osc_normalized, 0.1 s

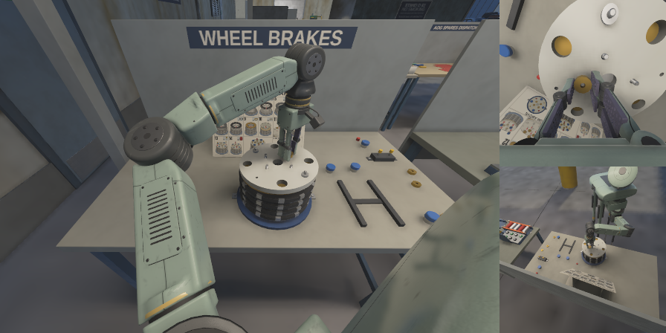R 537 -410 185, 0 0 -100, -4 100 0, 27. Base. Head -34 40. Camera 225 -48 509, 63 -43 -64, -56 -83 0

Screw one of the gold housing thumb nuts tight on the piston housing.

[0.000, 0.000, 0.000, 0.001, 0.001, -0.314, 0.64, 0.000, 0.000, 0.000, 0.000, 0.000]
